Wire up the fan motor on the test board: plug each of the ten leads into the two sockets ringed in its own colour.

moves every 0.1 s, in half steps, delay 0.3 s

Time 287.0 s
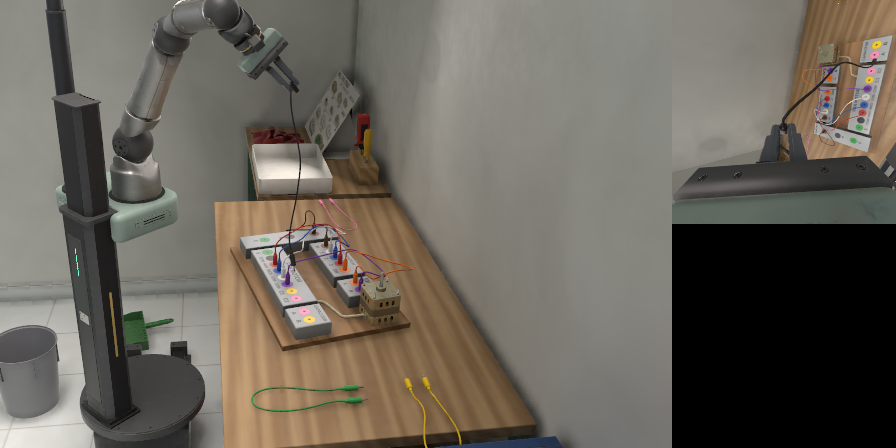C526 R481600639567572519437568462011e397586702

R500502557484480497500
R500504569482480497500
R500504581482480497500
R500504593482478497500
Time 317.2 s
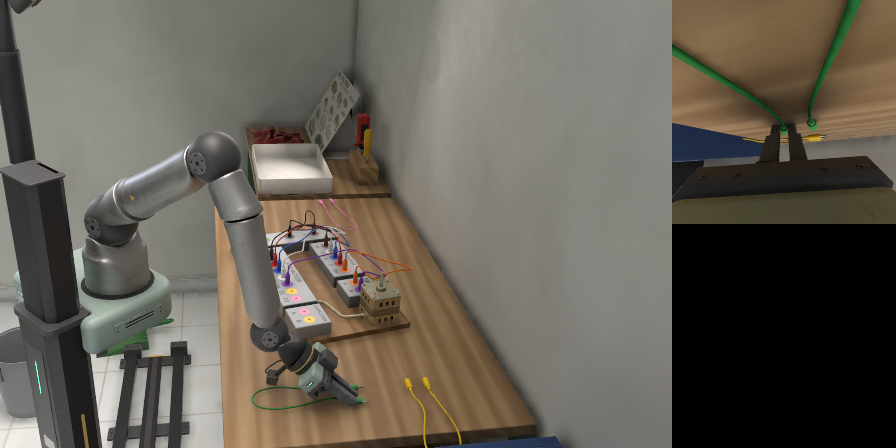C526 R522735530577564495506500600011e448614554

R503494496
R502476498
R502444502
R501416506498498502500
R505392509496496501500
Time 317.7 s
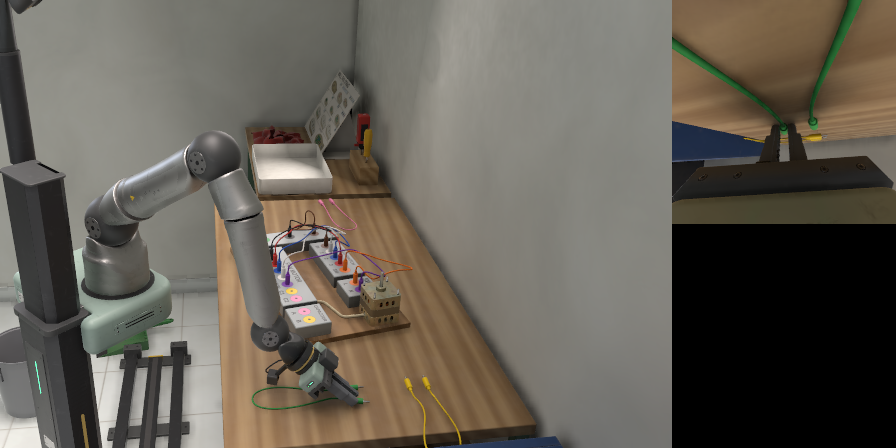C526 R522734529576564495507500600011e448614554

R508376512494492501500e424424528
R510368514488486502500e417430524
R510366514483484503500
R509368516483482503500
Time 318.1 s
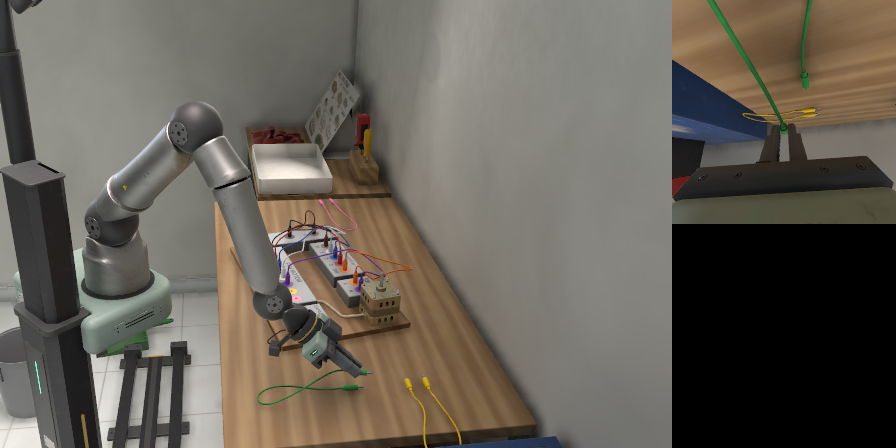C526 R523717531576565494505502600011e439602560

R510372516481480503500e445454552
R511370516481478503500e458462566
R516368525481478503500
R522368526479480503500
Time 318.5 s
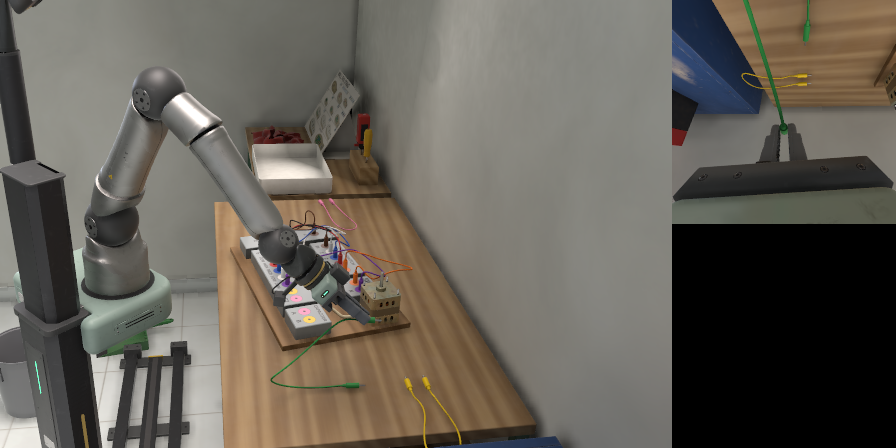C526 R525684534575565496492515598011e421588566

R530368529479480503500
R538378537481478503500
R546390540481478503500
R555416544479480503500
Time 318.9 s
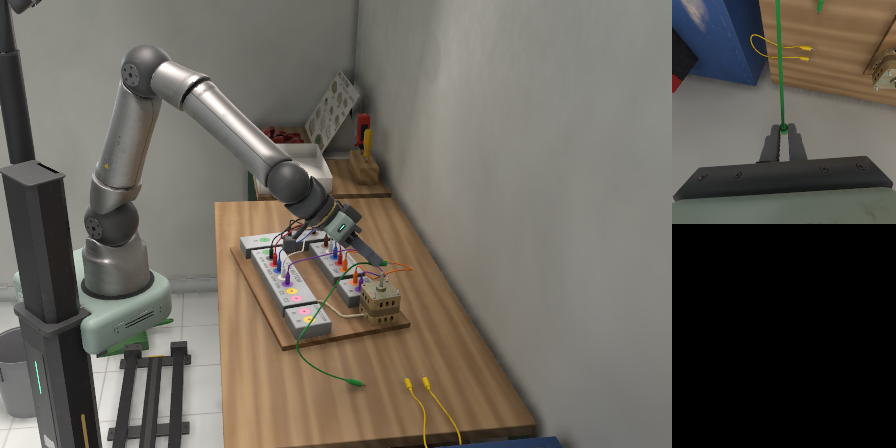C526 R529654540575566498476530592011e413581580

R563442549480480501500
R570468552480478501500
R576490555480478501500
R583502563482478501500
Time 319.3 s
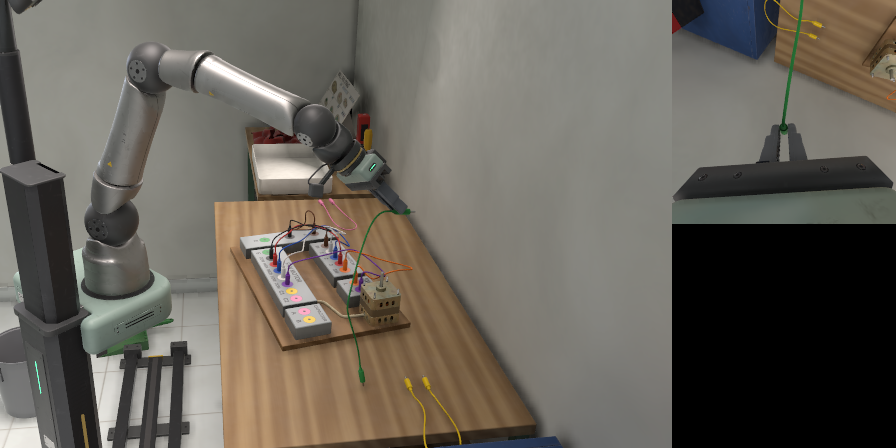C526 R540632549573568500461543581011e414580585

R583504571482478501500
R582506581480478501500
R576506588480478499500
R565504594482478499500e553536521
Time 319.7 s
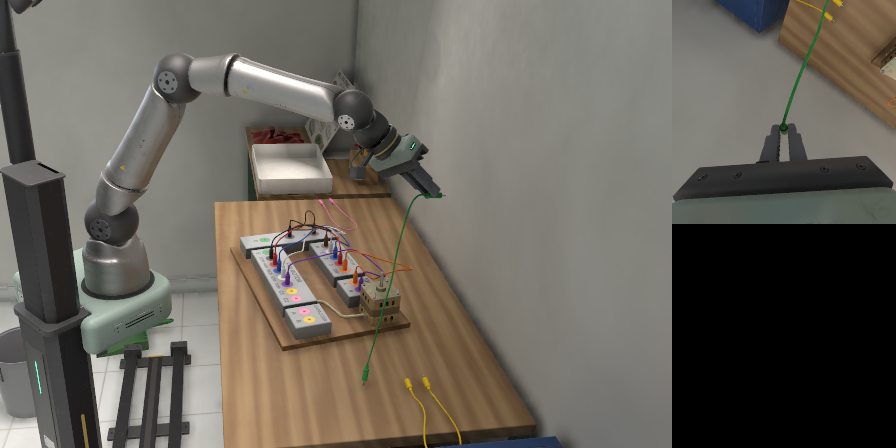C526 R557630562572569502447553567011e426585587

R554504598482478499500
R541502604482478499500
R530504611482478501500
R516502610480478501500
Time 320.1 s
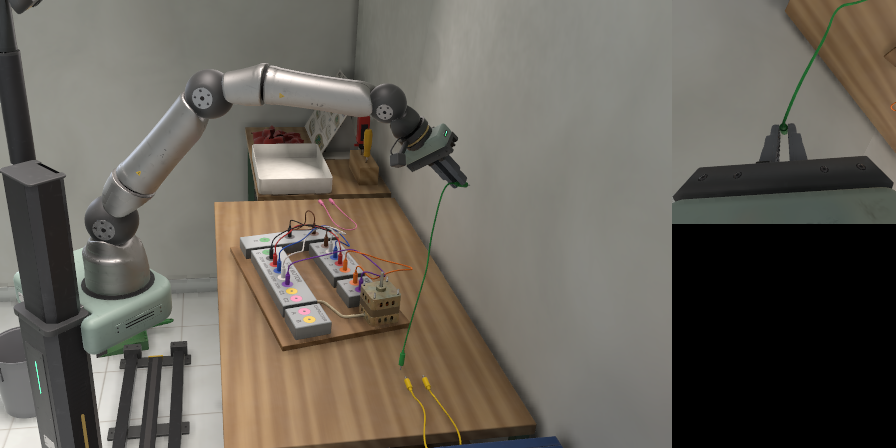C526 R573631582572570504438562548011e440594591

R503502614480478499500
R488502620482478499500
R477500624482478499500
R467500626482478501500
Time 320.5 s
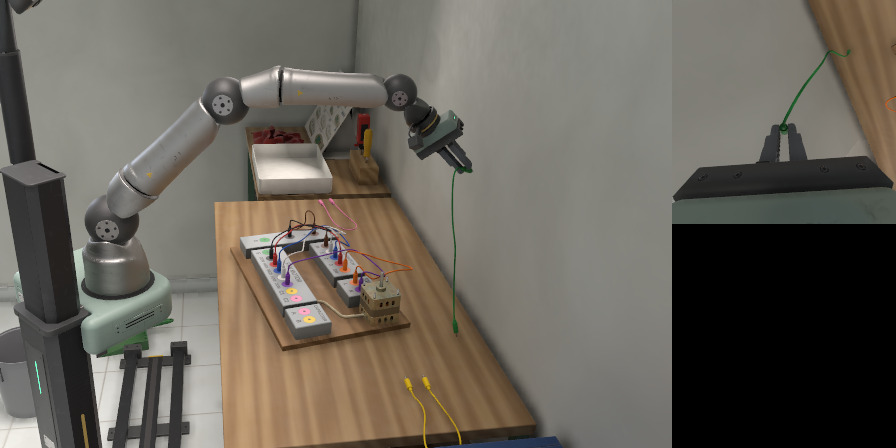C526 R578632606571571505431567527011e447600601

R454502628482478501500
R448500629482478499500
R445498631482476499500
R447502631482476501500
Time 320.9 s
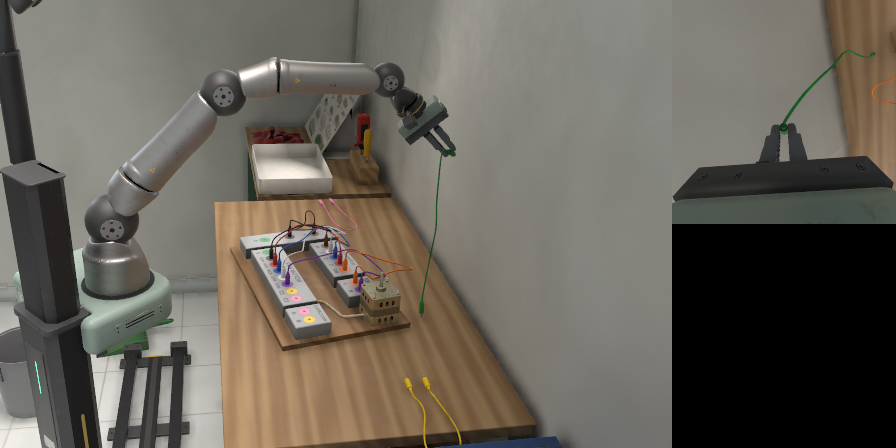C526 R574632631570571507429570508011e444598612

R446502629482478501500
R442500626482478499500
R437500623482478499500
R435500621484476499500e477504541
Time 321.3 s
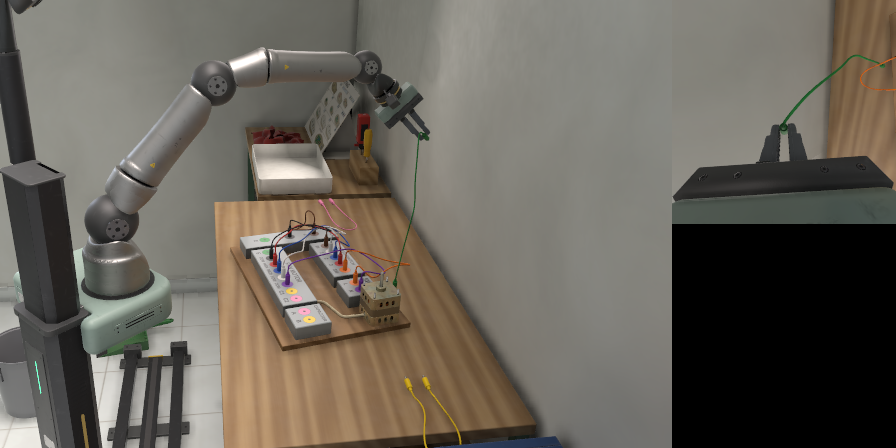C526 R560632663569572509430569482011e437596624

R433500619484476499500e479506539
R432502612482478499500e481512543
R429502610482478497500e480514545
R428500603482476497500
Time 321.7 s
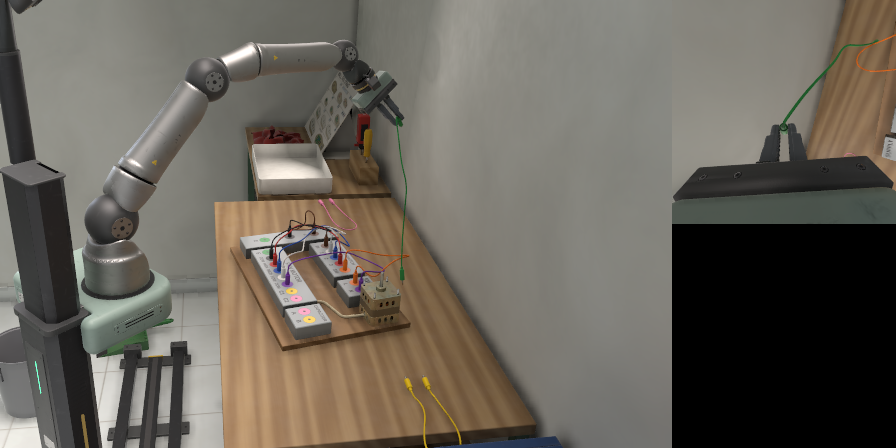C526 R546632691567573512436566461011e431597635

R425500595482476499500
R421502586484478499500
R414502579484478497500
R411502572482476497500
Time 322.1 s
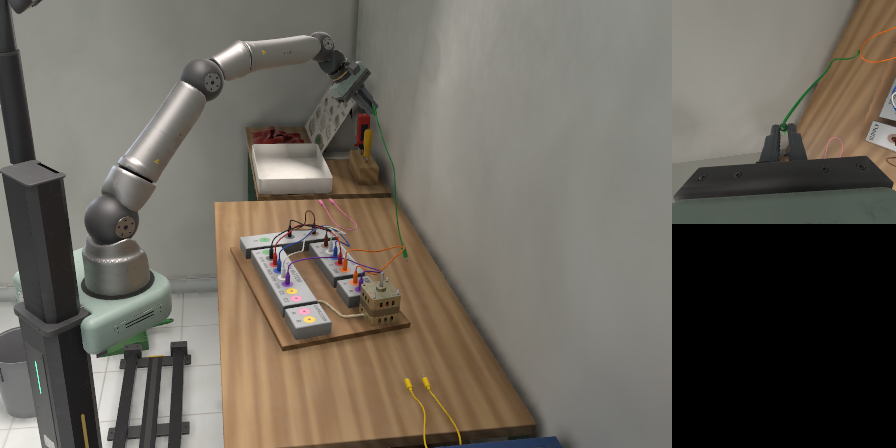C526 R532632712567573513444561444011e426600644

R409502570482476497500
R408504566482476497500
R404502563484476497500
R399502560484478499500
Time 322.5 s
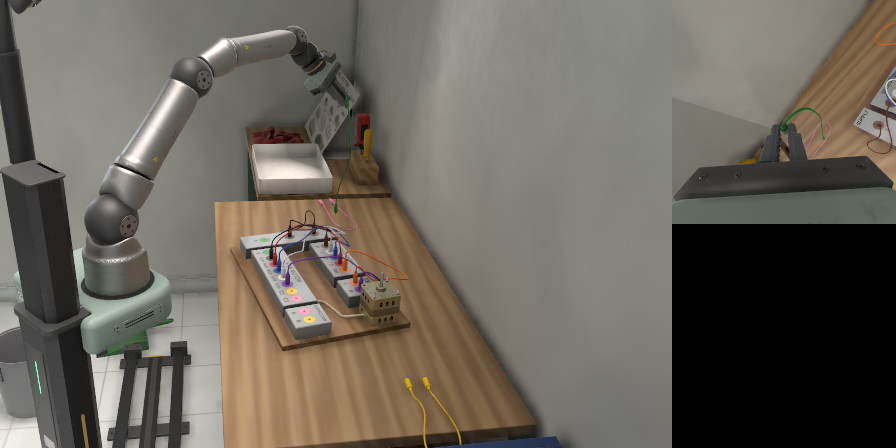C526 R511633732565574515459552425011e419601651

R393504557482478499500
R390504548482476497500
R392504539483476495500
R397502535485476495500
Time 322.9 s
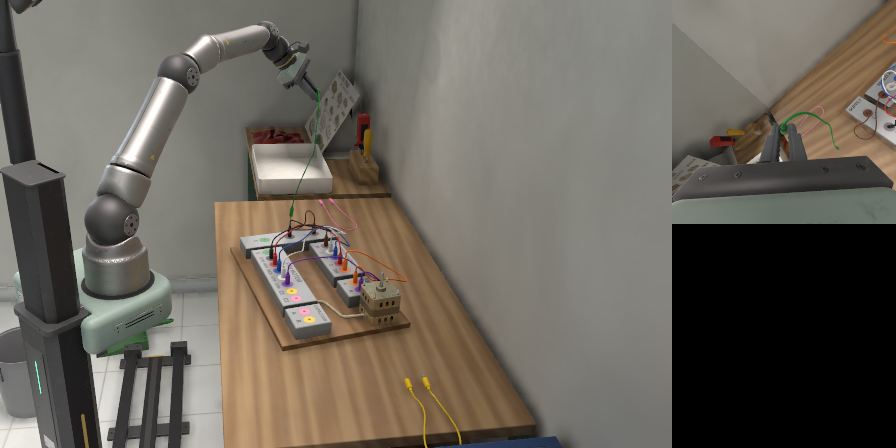C526 R489633746564575517474542413011e410601656

R405504537484476497500
R416504530482478497500
R422504527482478497500
R431508523484476497500
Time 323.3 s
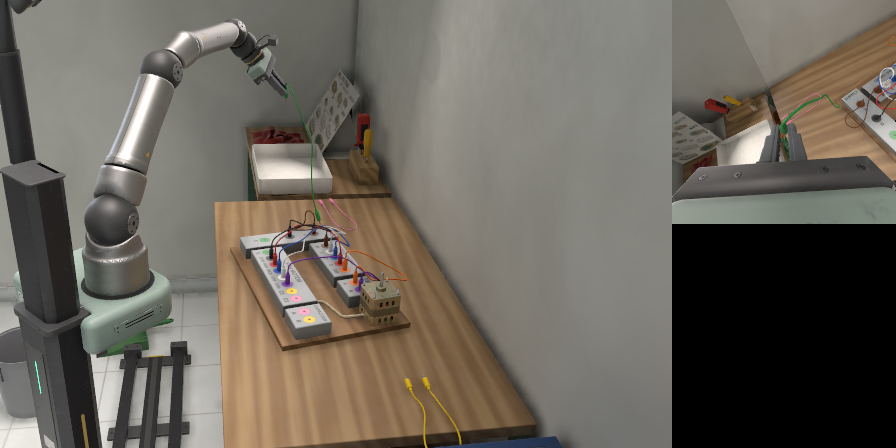C526 R465634755563575519492531405011e400599658

R440518516484476497500
R452540510485476495500
R461564506485476495500
R476588496485478495500e498490488
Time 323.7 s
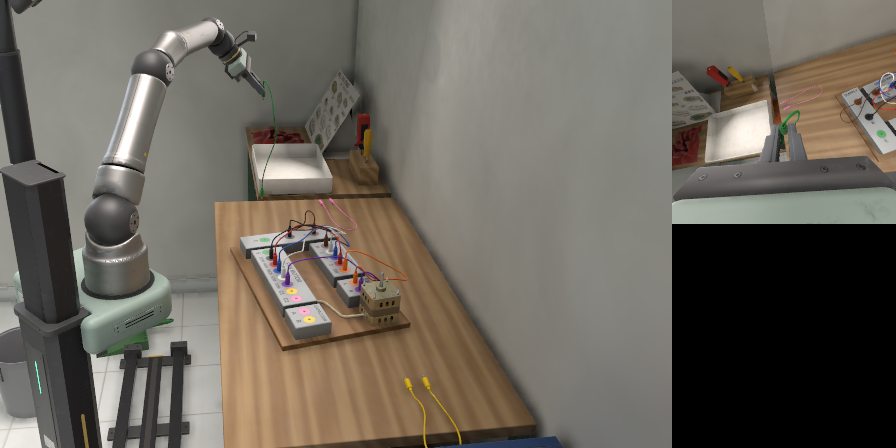C526 R449636760561576521510518402011e394600660

R486608486486478498500
R499612467488482498500
R509606449492488497500
R518598428496492499500
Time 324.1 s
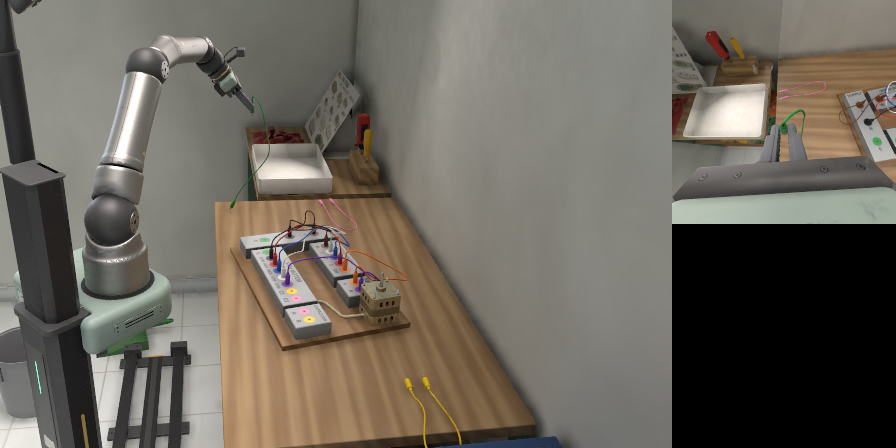C526 R441652760560577522528506404011e391599659

R523586413498496500500
R523576400
R524570395
R529562387
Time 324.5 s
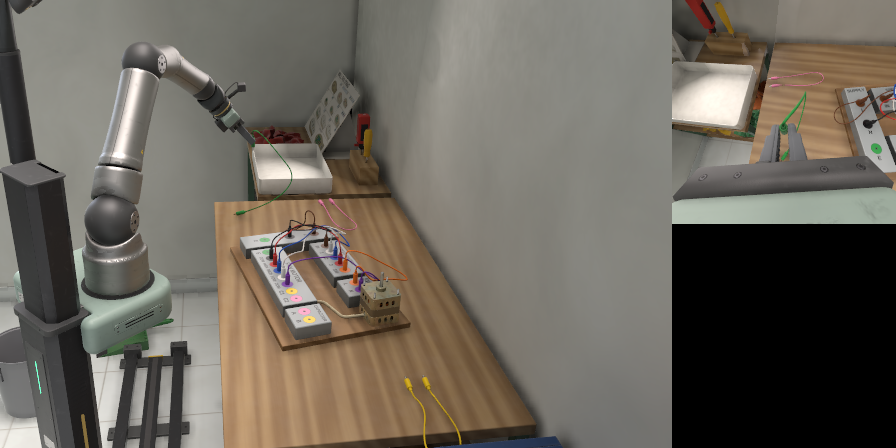C526 R444675748560577524537500407011e390594654

R530556383
R528550381
R528546381
R526546395
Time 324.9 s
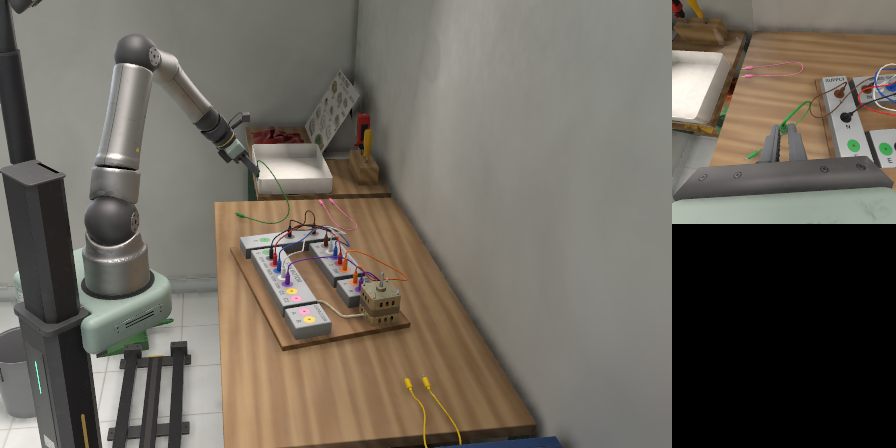C526 R450690724560576524537500407011e389588646

R523548411e504500499
R521554424e517506509
R517556434
R510546455
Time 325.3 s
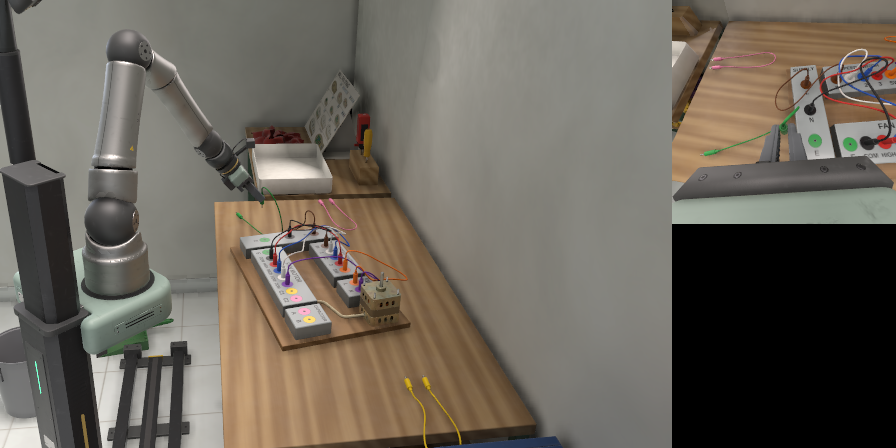C526 R456700699560577524537500407011e386585640

R505522481
hold
R500500500
hold
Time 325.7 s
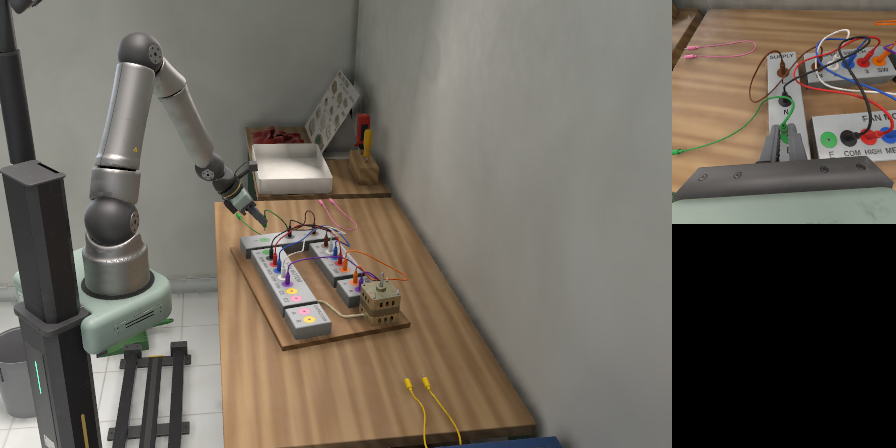C526 R459711687560577523537500407011e392587642

R500500500
R500504500
R501514494
R502518490
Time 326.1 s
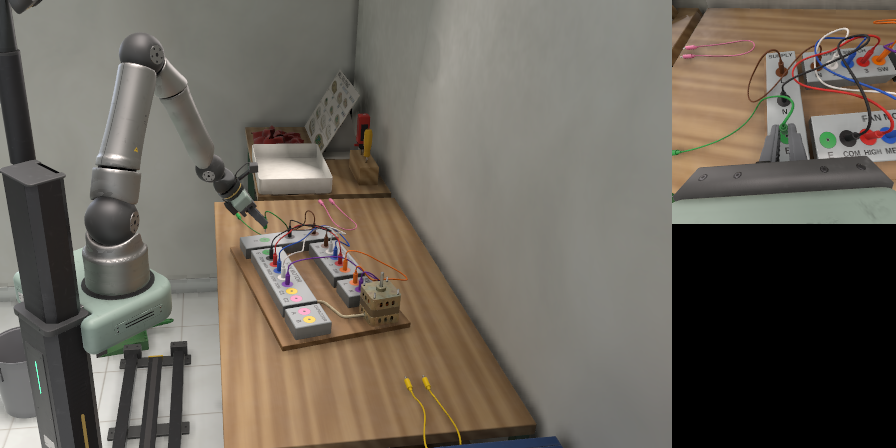C526 R459711687560577523537500407011e393587642

R501510494
hold
hold
hold
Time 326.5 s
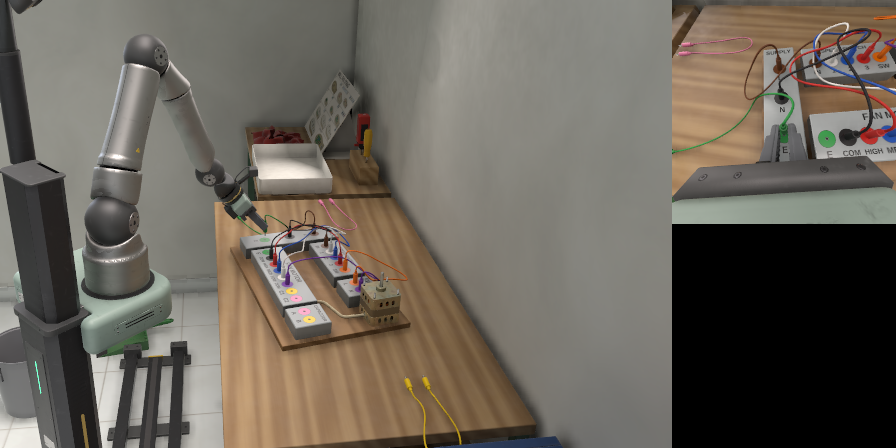C526 R459713686560577523537500407011e395588643

hold
R500510502e514504502
R500518502e521508508
R500518502e521508510
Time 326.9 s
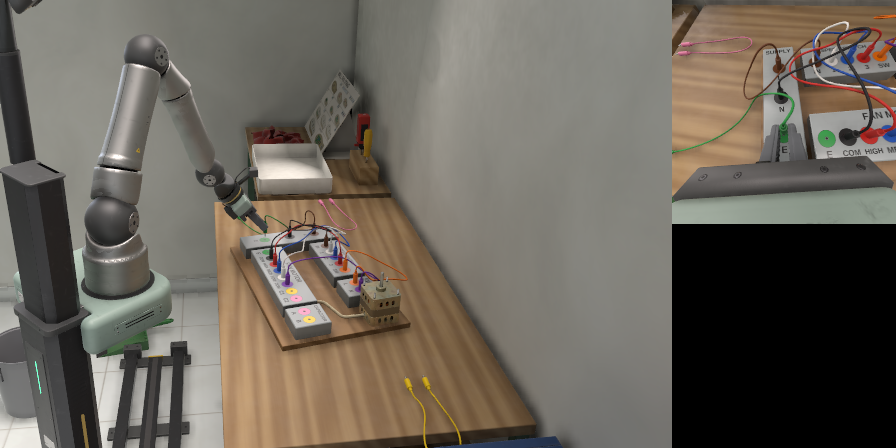C526 R459714686560577524537500407011e395588643

R498516502e519508507
R500510500
hold
hold
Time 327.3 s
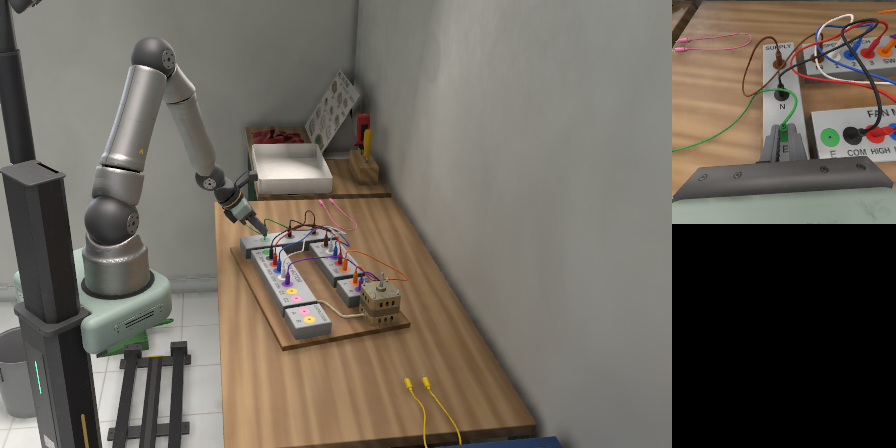C526 R459717686560577523537500407011e399589645

R500512500
R500520500e521510510
R502526498e527514511
R500528498e527514511
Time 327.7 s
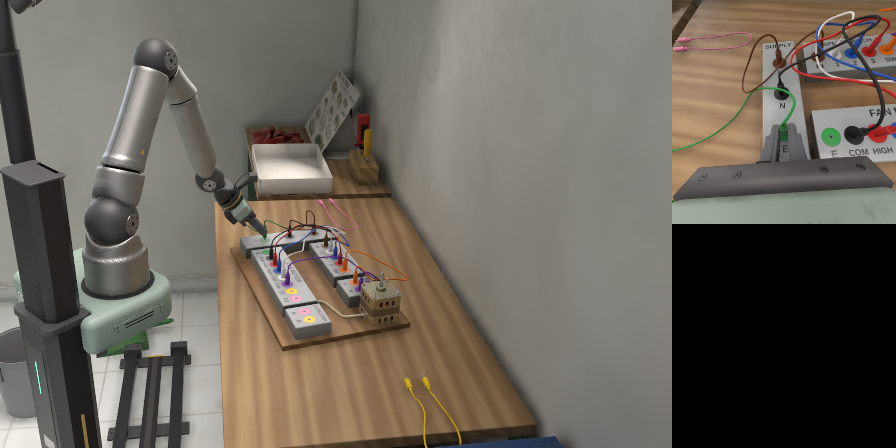C526 R459718686560576524537500407011e400590645

R500522498e523512508
R500518498e518508503
R500508498e513500492
R500498498e504494487
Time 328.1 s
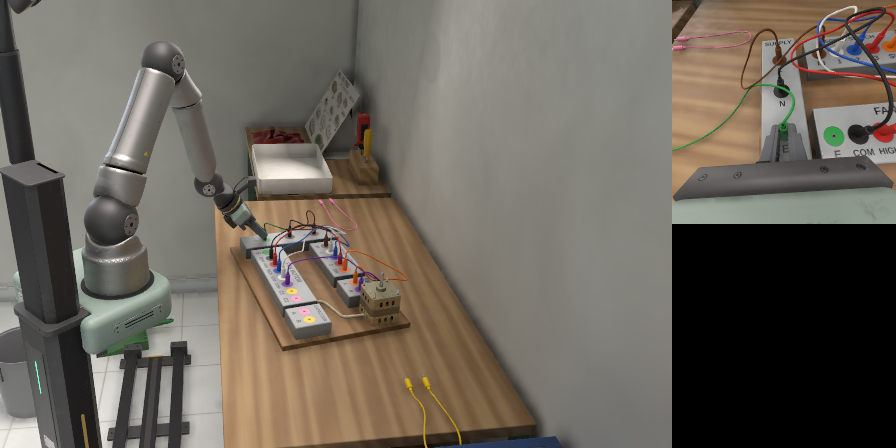C526 R459720686561575525537500407011e404592646

R500494498
hold
hold
R500498498500500500512
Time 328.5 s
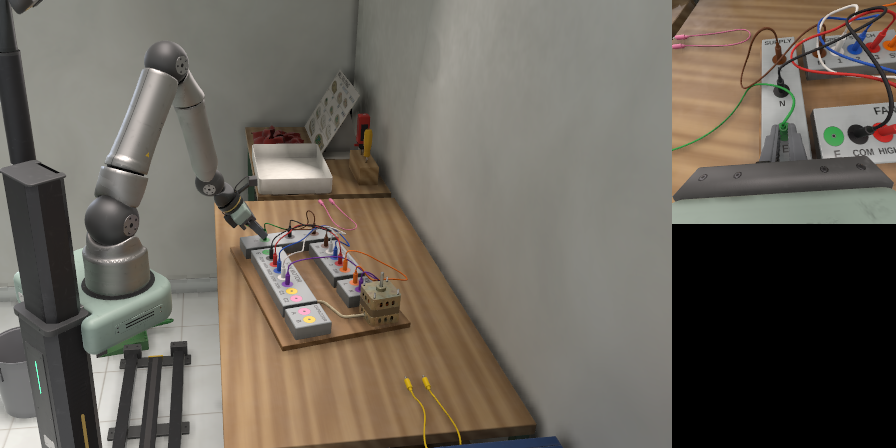C526 R459720686560577524537500407011e406591645

R500500498
hold
R498500500
R492492497
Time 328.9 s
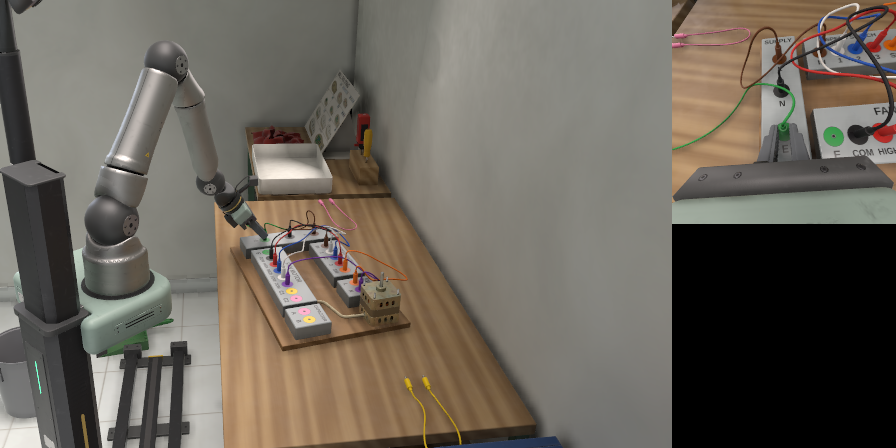C526 R459720686559577524537500407023e406591644

R487478494
R481456493
R477436492
R477414490
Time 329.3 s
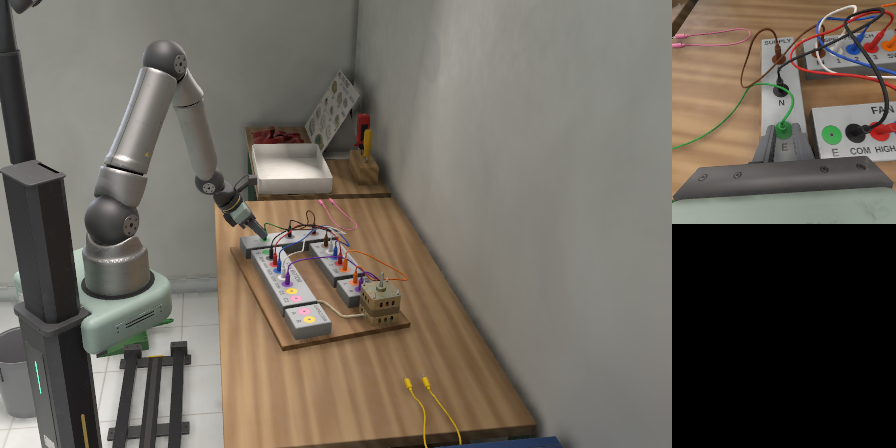C526 R458719685559577524537500407023e405590644

R483400491
R500402490
R521412485
R545434475
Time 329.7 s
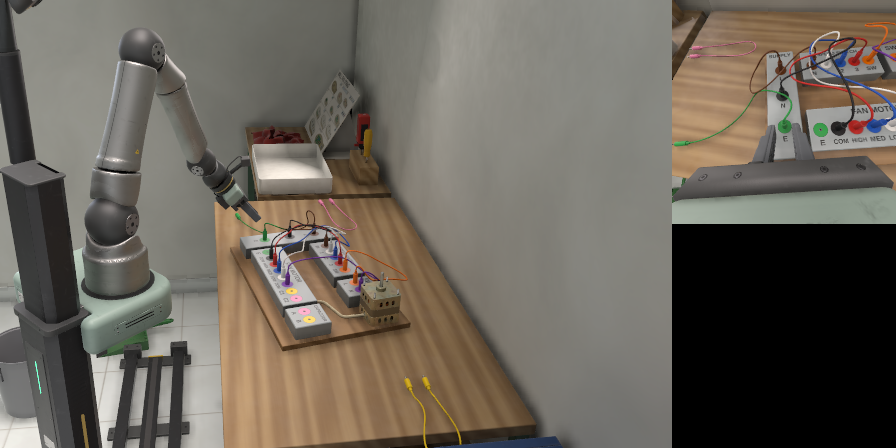C526 R453702684559577524537500407023e396582631

R565456466
R584478459
R595492453
R589498456
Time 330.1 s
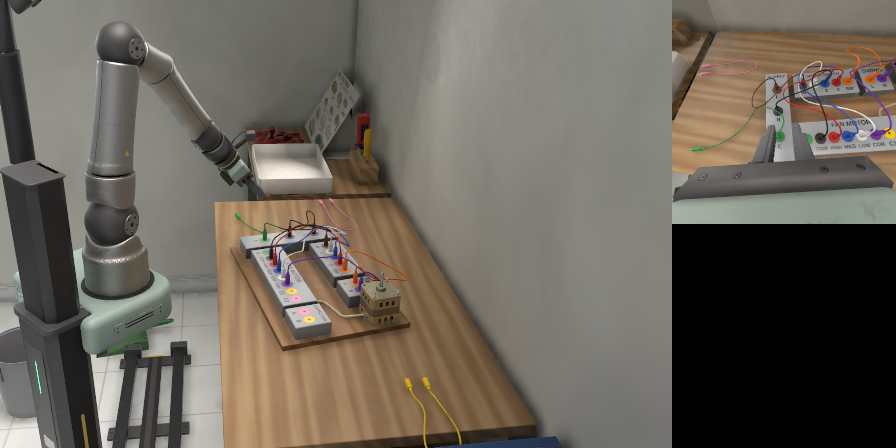C526 R458686680559577524537501407023e390576613

R573498464
R551500474
R533500483
R515500492
